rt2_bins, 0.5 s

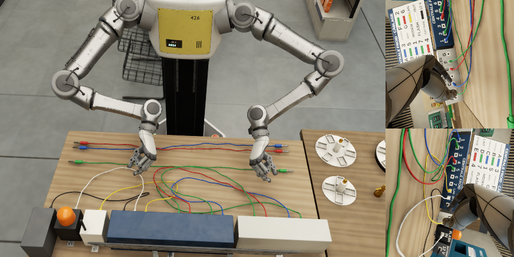R 620 -170 94, 52 -64 -57, 78 63 0, 11, tips 15 31 134, 16 70 136, 7 47 80, -11 44 71. L 626 352 94, 53 64 -56, -77 64 -1, 11, tips 15 -31 134, 16 -71 135, 7 -46 80, -11 -44 71. Base. Camera 1385 49 1246, -65 0 -76, -3 100 3

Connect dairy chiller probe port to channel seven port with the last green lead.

0 98 37 125 128 128 68 228 128 128 128 128 128 128 128 128 128 128 128 128 90 156 124 128 128 189 228 128 128 128 128 128 128 128 128 128 128 128 128 128 128 128
